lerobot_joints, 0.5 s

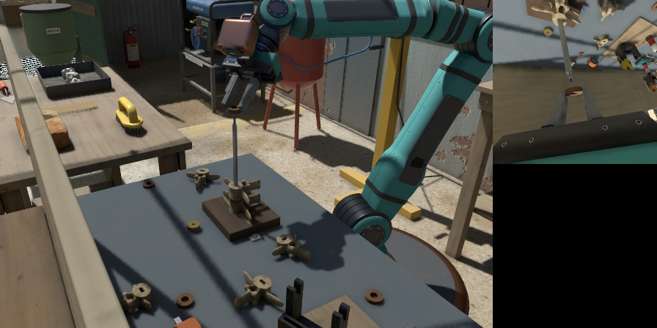R joints 12 -31 120 43 60 -61, 476 47 285, 62 48 -63, -61 80 1, 29. Camera 794 828 579, -36 -81 -46, -91 40 0
{"j1.pos": 12.0, "j2.pos": -30.8, "j3.pos": 120.1, "j4.pos": 43.2, "j5.pos": 60.1, "j6.pos": -61.0, "grip.pos": 26}

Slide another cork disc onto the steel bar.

{"j1.pos": 12.2, "j2.pos": -30.7, "j3.pos": 121.1, "j4.pos": 43.5, "j5.pos": 59.6, "j6.pos": -62.2, "grip.pos": 23}
